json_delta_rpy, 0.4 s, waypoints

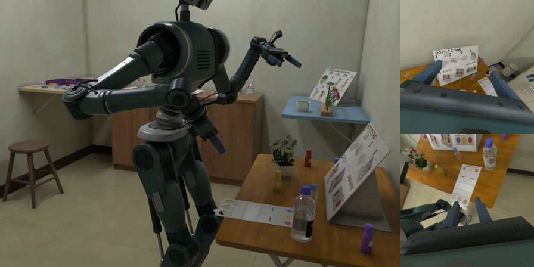R 293 -335 275, 38 50 -78, 59 -78 -22, 36. L 390 267 481, 77 -53 -37, -54 -84 7, 110. Base. Camera 614 -1309 576, -35 90 -25, 93 37 2

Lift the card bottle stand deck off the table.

{"right": {"position": {"x": -1.5, "y": 0.3, "z": 1.0}, "rotation": {"roll": 0.0, "pitch": -0.2, "yaw": -0.1}}, "left": {"position": {"x": -1.8, "y": 0.5, "z": 0.8}, "rotation": {"roll": 0.0, "pitch": -0.1, "yaw": 0.0}}, "base": {"forward": 20.5, "left": -8.9, "turn_left": 2.3}}
